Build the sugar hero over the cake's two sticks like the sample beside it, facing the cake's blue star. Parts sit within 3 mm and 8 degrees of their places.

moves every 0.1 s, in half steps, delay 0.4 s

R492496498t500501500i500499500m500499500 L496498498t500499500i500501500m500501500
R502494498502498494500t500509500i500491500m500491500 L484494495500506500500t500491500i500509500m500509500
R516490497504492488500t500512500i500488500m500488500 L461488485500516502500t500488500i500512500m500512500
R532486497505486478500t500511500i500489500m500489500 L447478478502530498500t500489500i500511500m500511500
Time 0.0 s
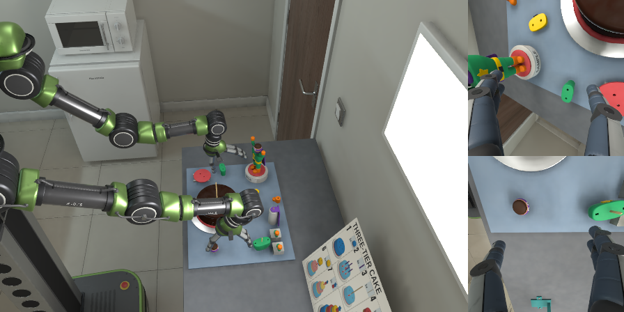C547 R494817444500600500598501519126t500425646i512574647m488574647e433731425 L492816543547588509414548483126t500575645i512426647m488426647e396753524

R546480498505480470500t500510499i500490499m500490499 L445466472506544490500t500489500i500511500m500511500
R552472496503470464500t500511500i500489500m500489500 L443458470511560484500t500496501i500503501m500503501
R560458490500458460500t500511500i500489500m500489500 L437454468517572483500t500483501i500513501m500513501
R557442484495444462500t500512500i500488500m500488500 L427454473524582487500t500497499i500503499m500503499
R553428476487430464500t500511500i500489500m500489500 L417456477530586493500t500499499
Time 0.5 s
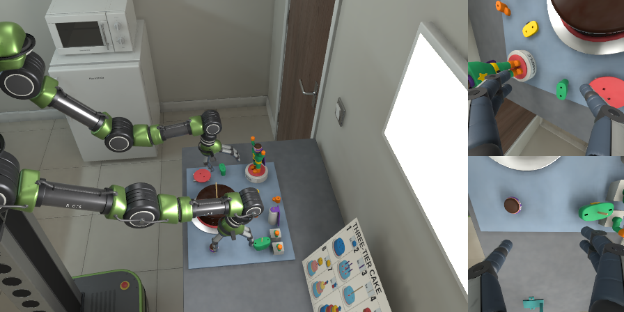C547 R500816444510599503596490526103t500439646i512559647m488559647e430736424 L485813540549587503413549497103t500561646i512440647m488440647e388760522

R539418472479420471500t500511500i500489500m500489500 L405462484534588501500t500494500i500505500m500505500
R523412469473414479500t500511500i500488500m500488500 L393466488536586509500t500502500i500499500m500499500
R501408470468412491500t500512500i500488500m500488500 L384468494539586517500
R485408473466412501500t500512500i500488500m500488500 L376468499539584523500t500505499
R469408475466414511500t500502500i500499500m500499500 L368468501539582529500
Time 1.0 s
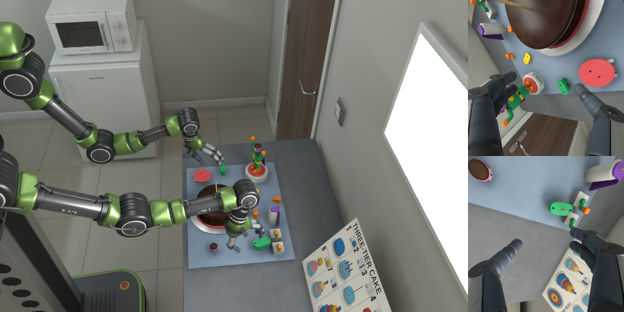C547 R513803440534594509570469564068t500457646i512542647m488542647e423745423 L470804534553584486433551554088t500553646i512447647m488447647e370771518

R457408480467414519500t500511497i500491498m500491498 L360468501537582533500
R449406484469414525500t500505500i500495500m500495500 L356464500533582537500
R447402488473414529500t500512497i500491498m500491498 L354462498530582539500
R452414492479424527500t500522492i500483495m500483495 L366458495525584535500
R460438494485440525500t500504499i500496499m500496499 L385458488523586527500
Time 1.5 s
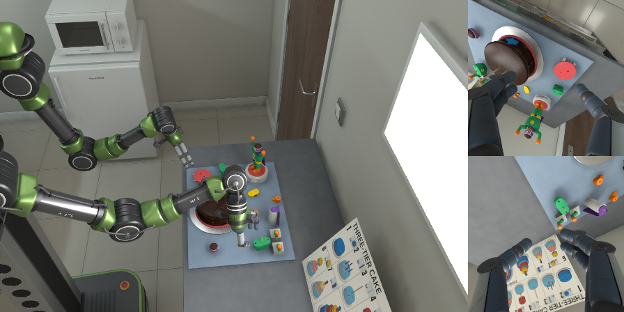C547 R510784435527596508515488598043t500470645i512530647m488530647e418751423 L442797533528595486475522594091t500555645i512446647m488446647e353776514

R470466495491462516500t500491503i500505502m500505502 L415466483519586515500
R484484497496480510500t500486505 L443482478514582505500
L469494479508562500500
L485498487504536500500
hold
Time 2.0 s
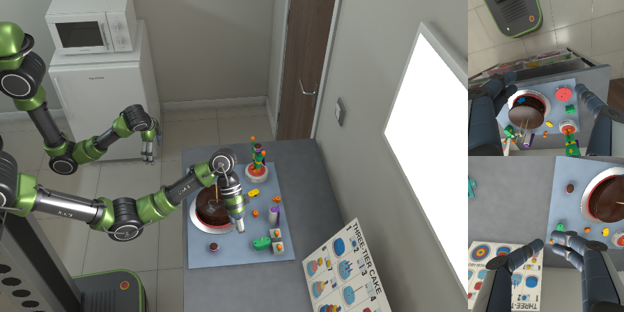C547 R501768433506600502465501594020t500482643i512519645m488519645e417751424 L415789532501600497534503594091t500555645i512446647m488446647e336778512

hold
hold
hold
hold
hold
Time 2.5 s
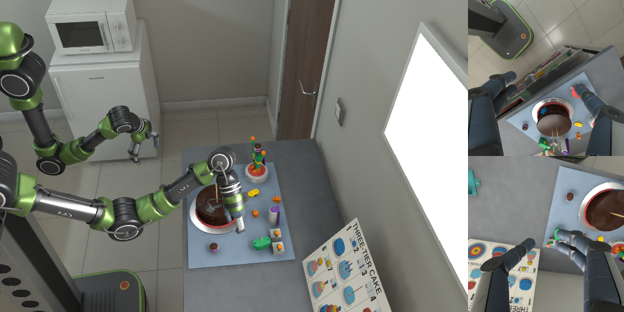C547 R500767433504600502462500593034t500474645i512525647m488525647e418751424 L411788529500600500559500581091t500555645i512446647m488446647e328778512

R494498500 L496500498
R494496500 L496500498
hold
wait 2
B501500500
B506502498
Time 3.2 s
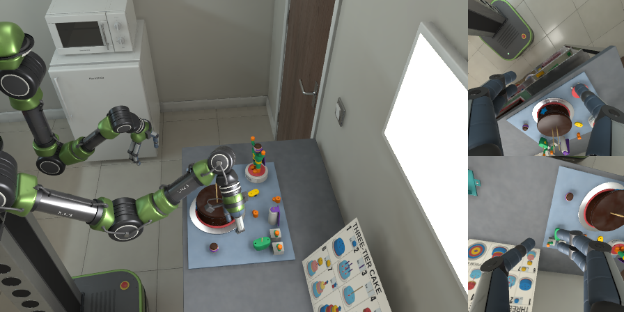C547 R500767433504600502462500593034t500474645i512525647m488525647e417751424 L411788529500600500559500581091t500555645i512446647m488446647e328778512

L498498500 B516506496
B527510493
B536512491
L508504506 B543515489
B547517488
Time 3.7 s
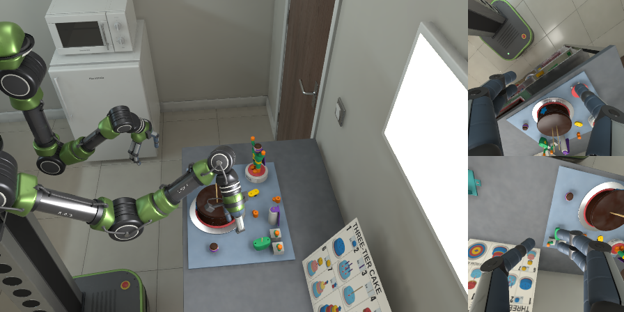C547 R501766433505600502463500593034t500474645i512525647m488525647e420751425 L413787530500600500559500580091t500555645i512446647m488446647e331778513

R500500500 B549517487
B549516487
B546516488
B541514489
B534512491
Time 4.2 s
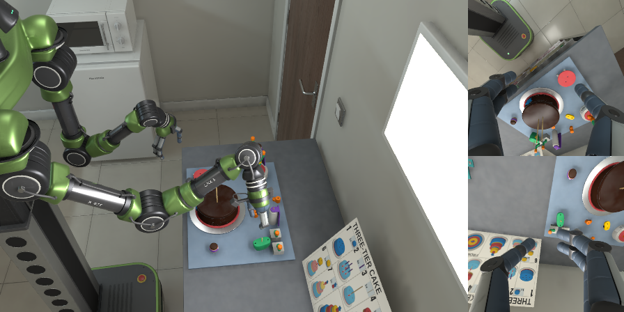C547 R523767439504600501467500594034t500474645i512525647m488525647e440751433 L440788539499600500563500578091t500555645i512446647m488446647e355778525

B525509494
B515505496
L492496496500500498500
hold
hold
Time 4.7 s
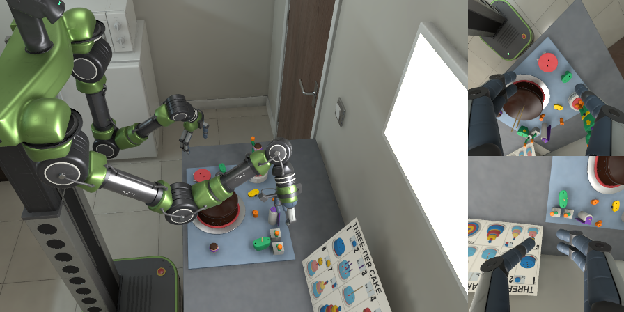C547 R542767442504600501470500595034t500474645i512525647m488525647e458751440 L462788545499600500566500575091t500555645i512446647m488446647e376778535

hold
hold
hold
hold
hold
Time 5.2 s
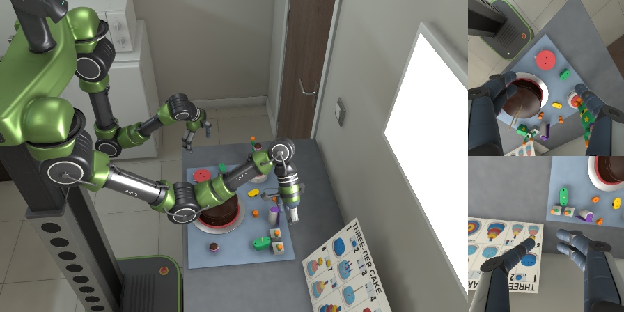C547 R541767441505600501471500596034t500474645i512525647m488525647e459751440 L462787545500600500566500575091t500555645i512446647m488446647e378778535

hold
hold
hold
hold
hold
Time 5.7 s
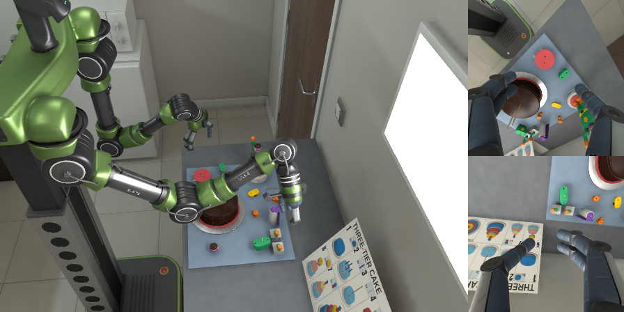C547 R542767442504600501471500596034t500474645i512525647m488525647e460751440 L463788545500600500566500575091t500555645i512446647m488446647e378778535

R498504500 L498504500
R496512500e502514500 L496514500e502514500
R496526498e502528500 L496528498e502530500
R496542498e502542500 L498542498e504544500
R498554498e500550500 L498554500e500548500
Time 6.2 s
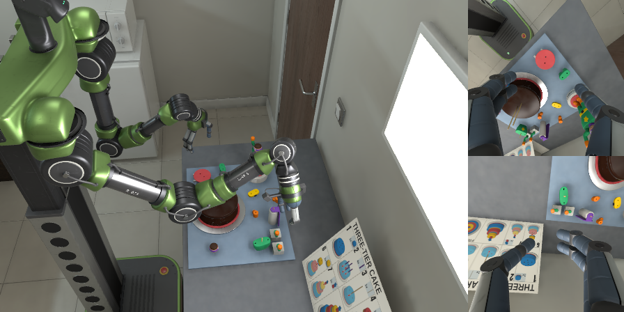C547 R542767441504600501471500596034t500474645i512525647m488525647e460751440 L463788545500600500566500575091t500555645i512446647m488446647e378778535

R498562500e498552500 L500560500e496552500
R498558500e500552500 L498558500e498552500
R498552500e502550500 L498552500e502552500
R498548500e502550500 L496550500e502552500
R498550500e502550500 L496550500e502552500
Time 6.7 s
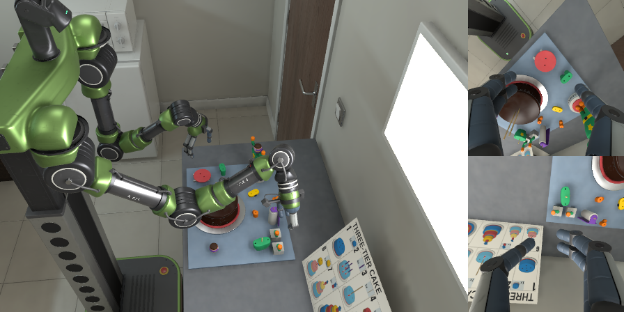C547 R542777441504600501471500596034t500474645i512525647m488525647e459760440 L463798545500600500566500575091t500555645i512446647m488446647e377786535

R498550500e502550500 L498550498e502552500
R498550500e502550500 L498550498e504552500
R498548498e502550500 L498550498e504552500
R498550498e502550500 L498550500e504552500
R498548498e502550500 L498548500e504552500
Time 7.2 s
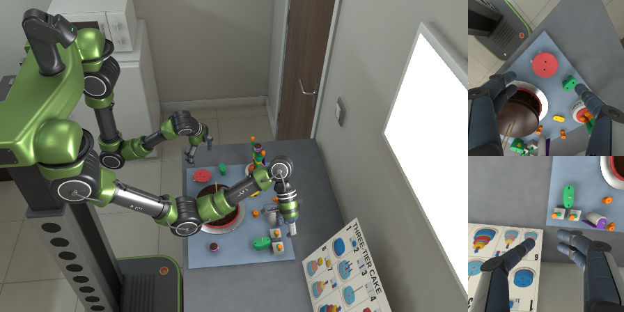C547 R542789441504600501471500596034t500474645i512525647m488525647e459771440 L462809545500600500566500575091t500555645i512446647m488446647e377797535

R498550500e502550500 L498550500e504552500
R498548500e502550500 L498550500e504552500
R498542500e504548502 L498544500e508552500
R496530500e506538502 L498530500e512546500
hold
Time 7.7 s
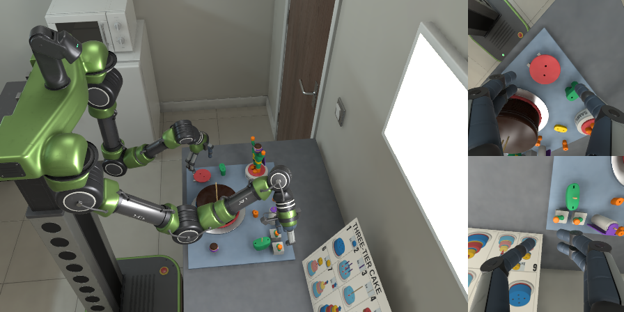C547 R542800441504600501471500596034t500474645i512525647m488525647e459782440 L463820545500600500566500575091t500555645i512446647m488446647e377809535

hold
hold
hold
hold
hold
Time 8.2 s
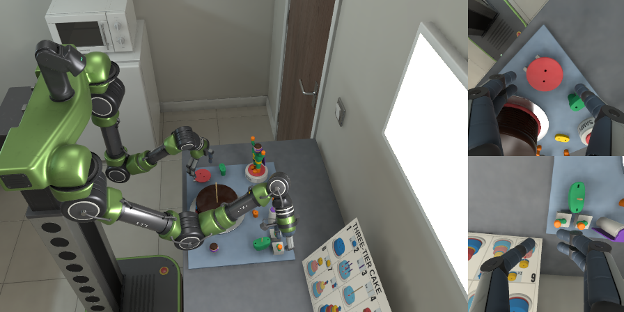C547 R542806441504600501471500596034t500474645i512525647m488525647e460790440 L463826545500600500566500575091t500555645i512446647m488446647e378817535

L500526496500498500500
L500548494500496500500
L500560496500496500500
L498552498
L498534500
hold
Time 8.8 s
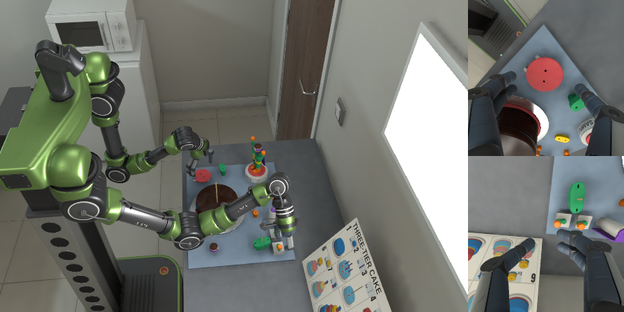C547 R542806441504600501471500596034t500474645i512525647m488525647e460790440 L463829545500600500565500576091t500555645i512446647m488446647e376817535

hold
hold
hold
Lt500495500i500504500m500504500
hold
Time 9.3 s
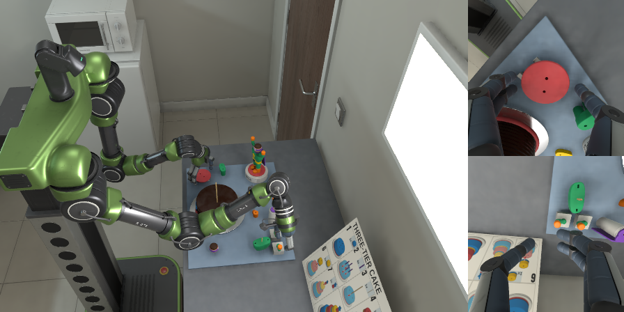C547 R542806441504600501471500596034t500474645i512525647m488525647e459790440 L463837545500600500564500577091t500555645i512446647m488446647e373816536

Lt500495500i500505500m500504500
Lt500495500i500499500m500505500
Lt500495500
L498500500t500495500m500505500
Lt500495500m500505500
Lt500495500m500505500
Lt500499500i500501500m500501500
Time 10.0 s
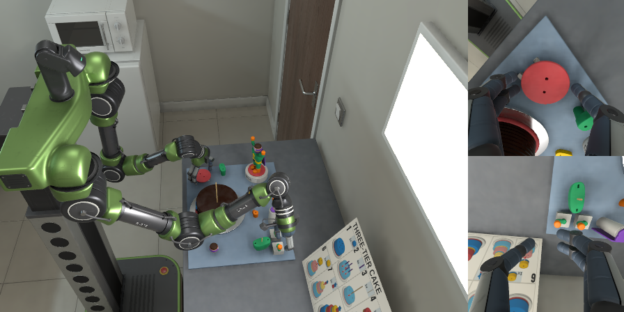C547 R542806441504600501471500596034t500474645i512525647m488525647e459790440 L463837545500600500564500577080t500548645i512447647m488452647e373816536

Lt500498500i500502500m500502500
hold
Li500502500
Lt500498500m500503500
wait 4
L500500500
hold
hold
Lm500502500
Li500502500
hold
hold
R498494500 L500494500
R498480500e502480500 L500480500e504482500
R500464500e502462500 L500464500e502464500
R498452498e502450500 L498452500t500498500i500502500m500503500e500450500
R496454498e500454500 L496456500e500454500
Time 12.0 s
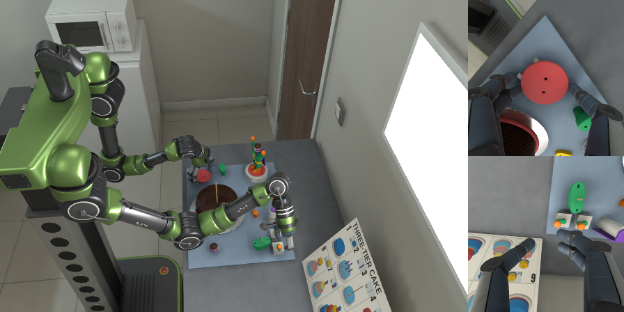C547 R542806441504600501471500596034t500474645i512525647m488525647e460790440 L463837545500600500564500577075t500543645i512447646m488455647e373816536

R496468498e500468500 L496468500e502468500
Lt500498500
Lm500503500
hold
Lt500498500
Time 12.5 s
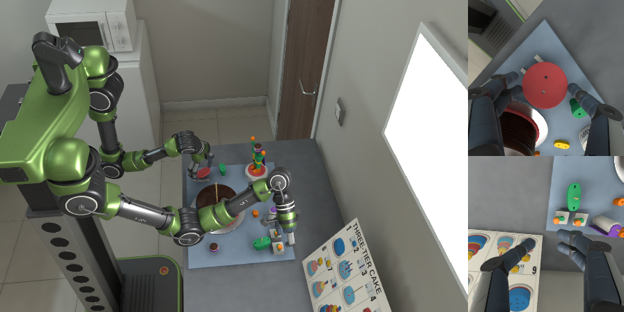C547 R542798441505600501471500596034t500474645i512525647m488525647e460781440 L463829545500600500564500577073t500543645i512450646m488456647e373808536

L498498498
hold
L498492498500498500500
L496468500500494500500
L498438498500490500500
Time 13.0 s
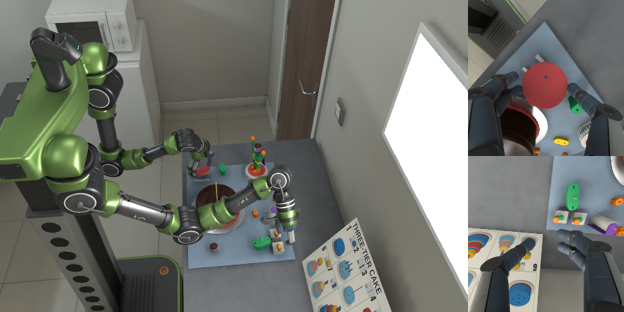C547 R542797441504600501471500596034t500474645i512525647m488525647e460781440 L463828545500600500564500577072t500543646i512450646m488456647e373807536

L505404482
L520386457500498500500
L543390428500514496500
L562404408498530492500
L574418393498542490500
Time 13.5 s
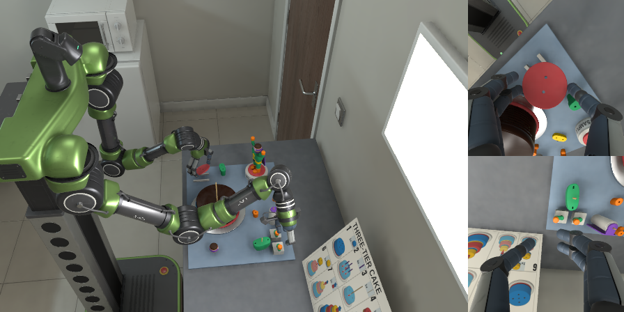C547 R542797441504600501471500596034t500474645i512525647m488525647e460781440 L463822545500600500561500579072t500543646i512450646m488456647e378808535

L576424385498548490500
L573424381498550490500t500498500i500501501
L569424379498548492500m500503500
L565424377498548492500i500501500
L557434378500546496500
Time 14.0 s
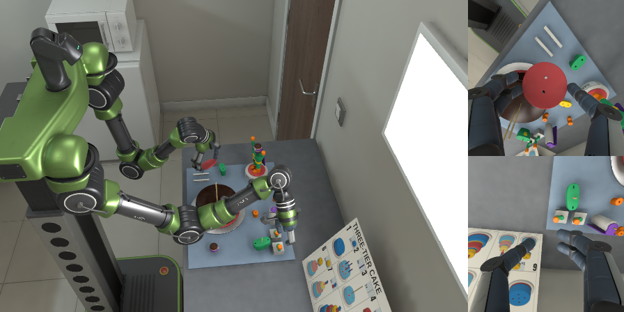C547 R542797441504600501471500596034t500474645i512525647m488525647e459781440 L475801528504600499574497568072t500542646i512450646m488456647e402806530

L538470386504544506500
L518510401507542516500t500498500
L501546432507534516500
L497560462502528510500
L495546486
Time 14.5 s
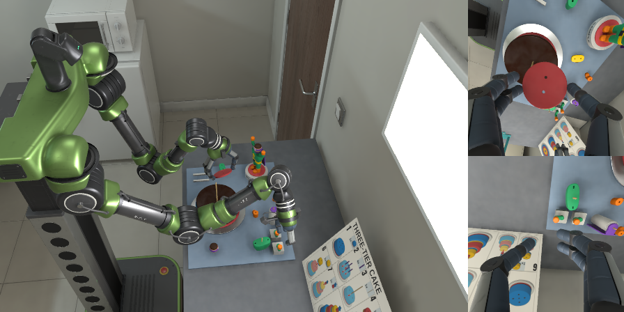C547 R542797441504600501471500596034t500474645i512525647m488525647e459781440 L490786501508600497593494537071t500542646i512451647m488456647e421798517

L496524498
hold
hold
hold
L496498502502500500500
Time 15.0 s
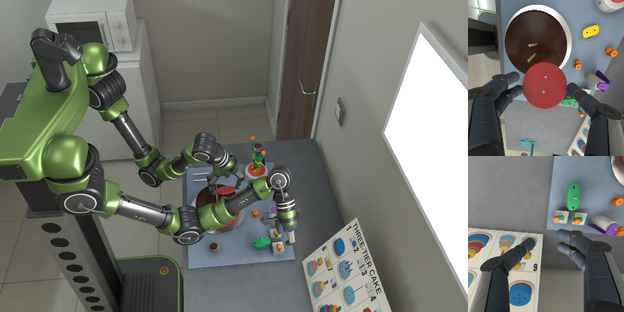C547 R542797441504600501471500596034t500474645i512525647m488525647e459781440 L491794490499600500599501516071t500542646i512451647m488456647e420799516

L487500515506502502500
L473502527510504504500
L463502537516506507500
L458504542520508511500t500498500m500503500
L461510538520508509500i500501500
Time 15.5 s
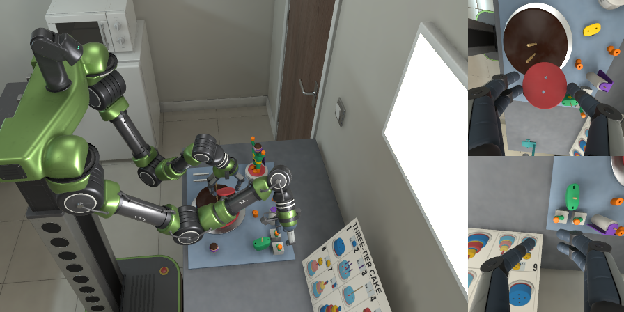C547 R542797441504600501471500596034t500474645i512525647m488525647e459781440 L491795490499600500599501516071t500542646i512451647m488456647e419799516

L469514529514506507500t500498500m500502500
L483512517508502504500t500498500i500502500m500502500
L490506508t500495500i500505500m500505500
Lt500495500i500505500
Lt500495500i500505500m500505500
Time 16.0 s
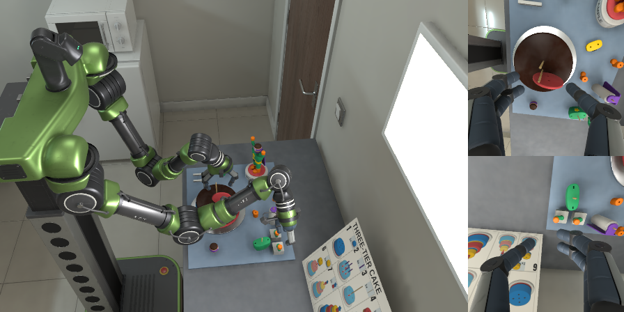C547 R542797441504600501471500596034t500474645i512525647m488525647e459781440 L483796498494599512599505512068t500540646i512451647m488459647e415801518

Lt500495500i500505500m500505500
Lt500495500i500505500m500505500
Lt500495500i500505500m500505500
Lt500495500i500505500m500506500
Lt500494500i500505500m500506500
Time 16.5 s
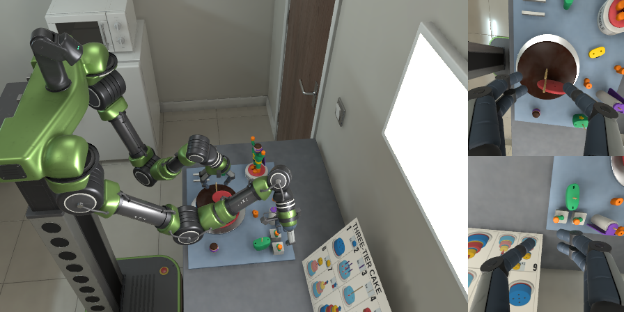C547 R542797441504600501471500596034t500474645i512525647m488525647e459781440 L482798499492599515599506511057t500534646i512457647m488464647e414802518

Lt500494500i500505500m500506500
Lt500494500i500505500m500506500
Lt500494500i500505500m500506500
Lt500494500i500505500m500506500
Lt500494500i500505500m500506500
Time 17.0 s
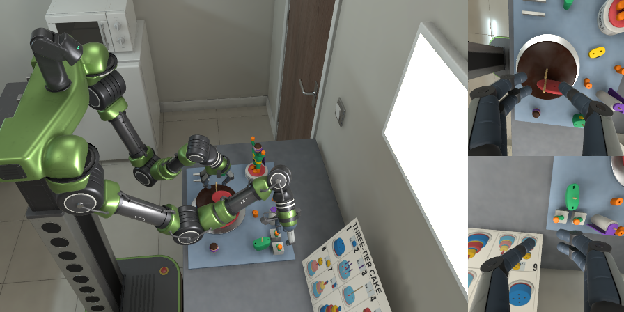C547 R542797441504600501471500596034t500474645i512525647m488525647e459781440 L482798499492599515599506511041t500526646i512464647m488472647e414802518

Lt500494500i500505500m500506500
Lt500494500i500505500m500506500
Lt500494500i500505500m500506500
Lt500494500i500505500m500506500
Lt500494500i500505500m500506500
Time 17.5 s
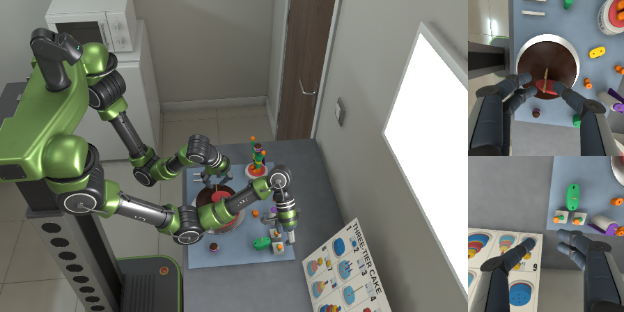C547 R542797441504600501471500596034t500474645i512525647m488525647e459781440 L482798499492599515599506511024t500517646i512471647m488481647e414802518

Lt500494500i500505500m500506500
Li500505500m500506500
Li500505500m500502499
R490498506502498496500t500493500i500507500m500507500 L498492500t500511500m500492499
R471498521506490490500t500485500i500515500m500515500 L498472502t500520500i500493500m500481498
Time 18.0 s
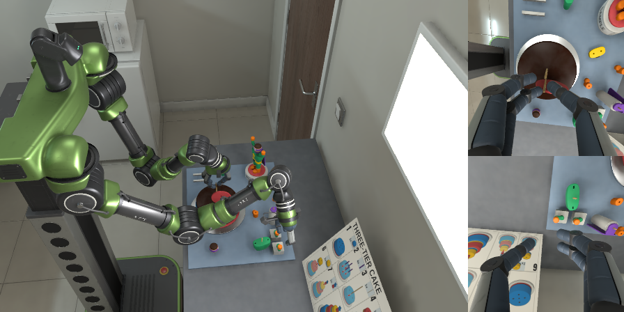C547 R542797441504600501471500596034t500474645i512525647m488525647e459781440 L482798499492599515599506511007t500508646i512478647m488489647e414802518

R451500536511482480500t500478500i500522500m500522500 L499454514498496496500t500524500i500486500m500477499
R434500545519474471500t500474500i500526500m500526500 L504450544496488490500m500484500
R426500551527468465500 L503462582491476484500m500493501
R418500555535462461500 L495484620491464482500i500497500
R416502557542456456500 L484504647491456484500
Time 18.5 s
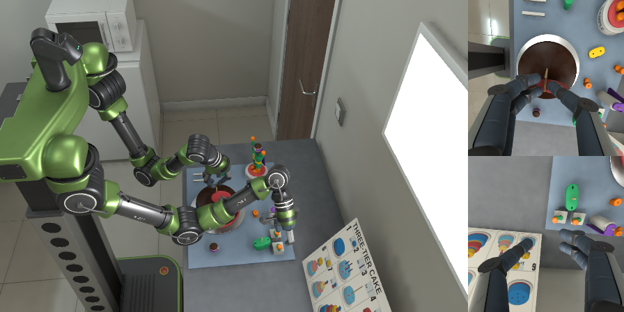C547 R540797443508600504468499595052t500464646i512534647m488534647e455785440 L482795499492599515599506512021t500519646i512480647m488480646e416801517

R414502559550450452500 L474514659492450488500
R412502559558446454500 L468518659494448492500
R412502559564444455500 L462520658494444494500
R416502557569444461500 L458520658496440496500
R420502557571446467500 L452522656496438498500
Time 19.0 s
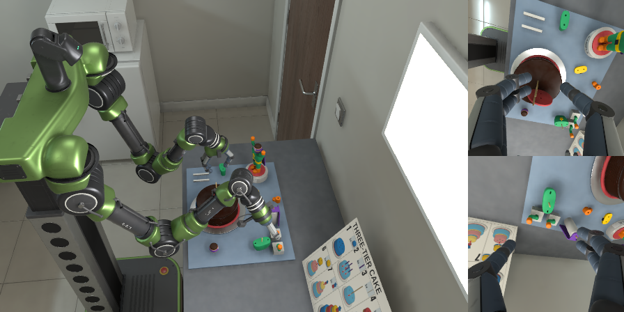C547 R525798455530590531442491581097t500442646i512556647m488556647e429802434 L481790521500600508594497533045t500531646i512470647m488469647e412803527

R424504557571448475500 L448522656498436500500
R424506557569450481500 L444524654498436502500
R422506559567452485500 L440524652498434502500
R416506565568454491500 L436524651498434504500
R420512561560460496500 L434524649498436504500
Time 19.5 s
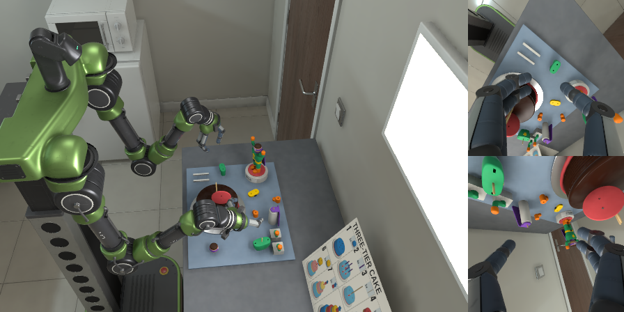C547 R506798469528553580412482543097t500442646i512556647m488556647e398808425 L473795555502600503572497570045t500531646i512470647m488469647e404806537

R442526544544470498500 L436522649498442502500
R467534523528482499500 L445524638500450500500
R486526509 L462530610502466498500
R494512502 L477532575
L489522538502494500500
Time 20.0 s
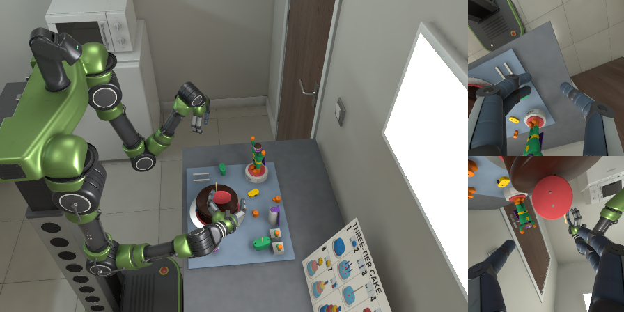C547 R489799483500508600402479502097t500442646i512556647m488556647e387808425 L460800587499600500531500595045t500531646i512470647m488469647e401806545

hold
hold
hold
hold
hold
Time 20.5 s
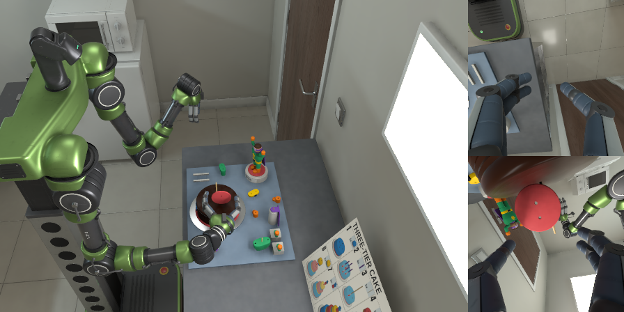C547 R486803485494499600402479494097t500442646i512556647m488556647e386808425 L454806606500600499512501599045t500531646i512470647m488469647e400806548

hold
R500500498
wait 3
R496514512t500502500i500499500m500499500
R497530524498502500500i500498500m500498500
R495546534496504500500i500499500m500499500
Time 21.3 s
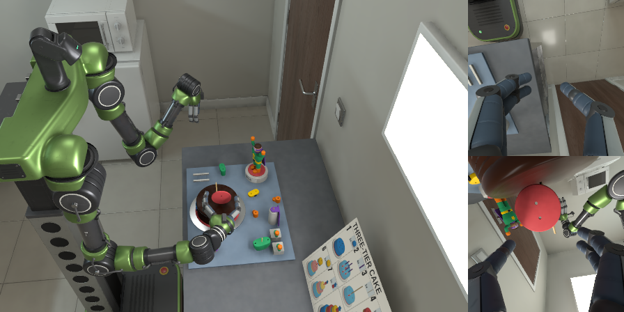C547 R487803485494499600402479494097t500442646i512556647m488556647e386808425 L454806606500600500512500599045t500531646i512470647m488469647e400806548

R495550534t500502500i500498500m500498500
R495546526t500501500i500499500m500499500
R497534516
R498520506
hold
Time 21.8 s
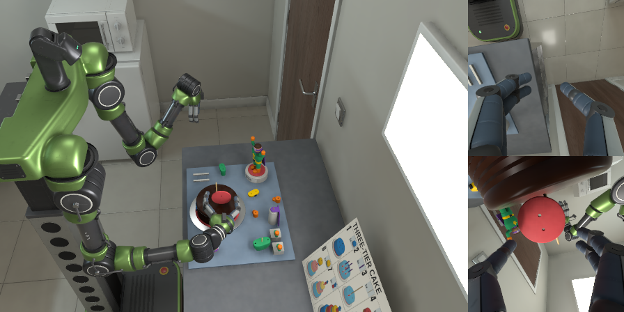C547 R486810490496501600402479496094t500444646i512555647m488555647e385808424 L454806606500600500512500599045t500531646i512470647m488469647e400806548

hold
hold
Rt500504500i500496500m500496500
Rt500505500i500495500m500495500
Rt500505500i500495500m500495500
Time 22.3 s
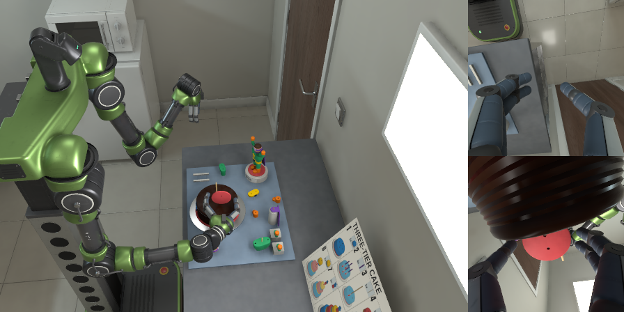C547 R486814492496501600402479496093t500444646i512555647m488555647e385808424 L454806606500600500512500599045t500531646i512470647m488469647e400806548

Rt500505500i500495500m500495500
Rt500505500i500495500m500495500
Rt500505500i500495500m500495500
Rt500505500i500495500m500495500
Rt500505500i500495500m500495500
Rt500501500i500495500m500495500
Rt500502500i500498500m500498500
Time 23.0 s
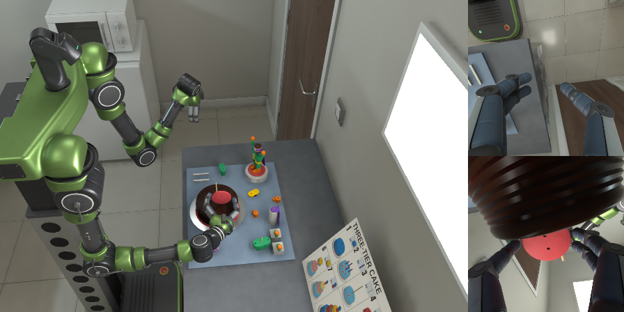C547 R486814492496501600402479496077t500452645i512547647m488547647e385808424 L454806606500600500512500599045t500531646i512470647m488469647e400806548

Ri500499500m500499500
Rt500503500
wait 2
R498486496
R498470494
R498446490498500500500
R497430486492500500500
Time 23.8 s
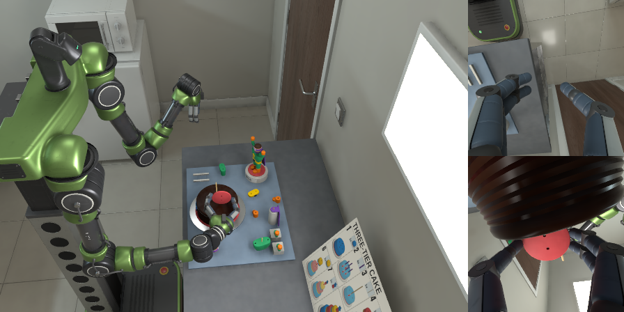C547 R486814492496501600402479496071t500455645i512544647m488544647e385808424 L454806606500600500512500599045t500531646i512470647m488469647e400806548

R497422486476498499500
R500424488458496498500
R500432492446494496500
R498442496442496496500
R492450504440496496500t500502500i500498500m500498500
